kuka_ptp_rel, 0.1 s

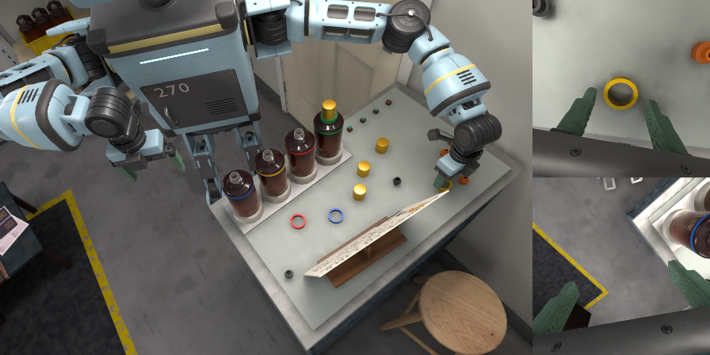R joints 124 29 -97 115 -69 86 -96, 355 -86 287, 0 0 -100, 0 100 0, 110. L joints 89 77 -99 65 97 -70 11, 391 662 50, 0 0 -100, -41 91 0, 59. Torso joints 505. Base. Camera 811 207 910, -53 -5 -85, 13 98 -14

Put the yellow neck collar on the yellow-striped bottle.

L: PTP_REL {A1 -0.68, A2 -0.37, A3 -0.06, A4 -0.53, A5 0.31, A6 0.67, A7 -0.24}
